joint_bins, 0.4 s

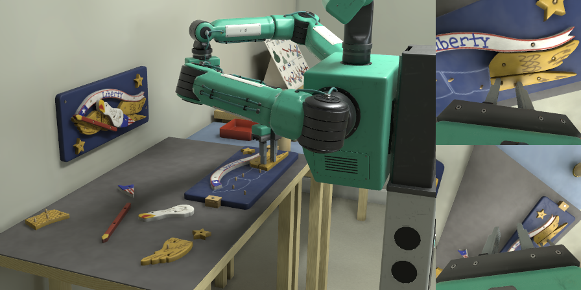R joints 115 46 -108 93 -73 90 92, 619 -284 230, 0 0 -100, -75 -67 0, 36. L joints 97 -16 -105 94 96 -73 80, 359 -225 45, -1 0 -100, -47 -88 0, 32. Torso joints 610. Base. Camera -251 1619 715, 37 -88 -31, -92 -39 0

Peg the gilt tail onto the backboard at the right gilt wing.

128 128 128 129 128 128 129 83 129 129 130 130 128 127 129 109 128 128 128 128
